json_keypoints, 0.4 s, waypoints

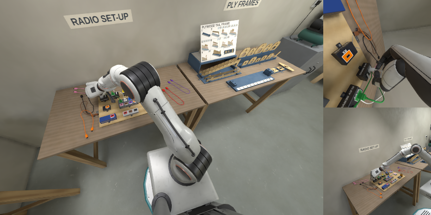R 717 475 68, 67 6 -74, -10 99 -1, 0, tips 24 52 154, 26 78 157, 9 62 96, -14 59 86, -30 57 78. Base. Camera 13 140 714, 57 -15 -81, -25 -97 0
{"arm": {"points": [637.2, 467.9, 156.9, 718.1, 465.5, 67.8, 716.1, 485.4, 67.7], "thumb": [23.5, 51.5, 154.3], "index": [25.9, 78.3, 157.3], "middle": [9.5, 62.4, 95.7], "ring": [-13.7, 58.7, 85.8], "little": [-30.4, 56.9, 77.8]}, "base": [0.0, 0.0, 0.000]}

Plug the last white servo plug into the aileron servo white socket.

{"arm": {"points": [638.0, 467.6, 156.9, 718.7, 463.2, 67.4, 716.4, 486.9, 67.3], "thumb": [23.8, 45.9, 154.3], "index": [25.5, 84.1, 157.2], "middle": [9.5, 62.4, 96.2], "ring": [-13.7, 59.2, 86.3], "little": [-30.4, 57.6, 77.8]}, "base": [0.3, -0.1, 0.000]}
